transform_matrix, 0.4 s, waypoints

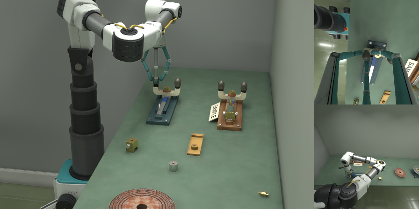R 347 -146 100, 0 -1 -100, 90 -44 0, 31, tips 0 -22 199, 19 11 199, -19 11 199. Base. Camera 481 -2004 795, -6 91 -40, 100 7 -1
matrix: 0.442 0.897 0.002 0.347 0.897 -0.442 -0.005 -0.146 -0.004 0.004 -1.000 0.100; gripper: 0.031; thumb: 0.000 -0.022 0.199; index: 0.019 0.011 0.199; middle: -0.019 0.011 0.199
base: 0.000 0.000 0.000

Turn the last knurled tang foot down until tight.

matrix: -0.584 0.812 0.004 0.347 0.812 0.584 0.002 -0.146 -0.001 0.004 -1.000 0.100; gripper: 0.029; thumb: 0.000 -0.020 0.199; index: 0.017 0.010 0.199; middle: -0.017 0.010 0.199
